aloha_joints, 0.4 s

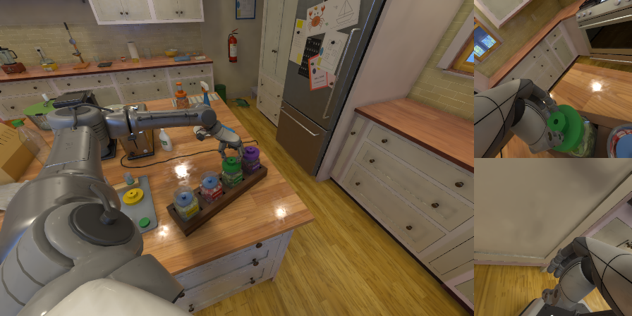R joints 0 17 -74 22 -129 43 3, -19 -318 472, 0 0 -100, -93 -37 0, 30, tips 15 28 134, 25 74 135, 6 74 135, -11 74 131. L joints 40 81 -46 104 103 -49 -31, 601 415 1087, 0 1 -100, -58 81 0, 30, tips 15 -27 134, 27 -74 136, 7 -72 135, -11 -45 61. Torso joints 893. Base. Head 35 40. Camera 123 50 1601, 63 44 -64, 57 -82 0
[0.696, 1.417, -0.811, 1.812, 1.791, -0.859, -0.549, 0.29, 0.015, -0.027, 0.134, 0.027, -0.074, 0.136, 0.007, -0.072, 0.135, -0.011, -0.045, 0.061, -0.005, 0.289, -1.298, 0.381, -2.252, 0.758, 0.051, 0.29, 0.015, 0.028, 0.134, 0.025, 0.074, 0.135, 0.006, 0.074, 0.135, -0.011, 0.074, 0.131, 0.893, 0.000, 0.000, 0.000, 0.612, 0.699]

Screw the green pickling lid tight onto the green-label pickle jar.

[0.845, 1.205, -0.766, 1.459, 2.035, -1.460, -1.385, 0.14, 0.019, -0.067, 0.118, 0.023, -0.052, 0.128, 0.006, -0.053, 0.127, -0.011, -0.046, 0.061, -0.006, 0.294, -1.301, 0.393, -2.254, 0.761, 0.059, 0.29, 0.015, 0.028, 0.134, 0.025, 0.074, 0.135, 0.006, 0.074, 0.135, -0.011, 0.074, 0.131, 0.892, 0.000, 0.000, 0.000, 0.611, 0.699]
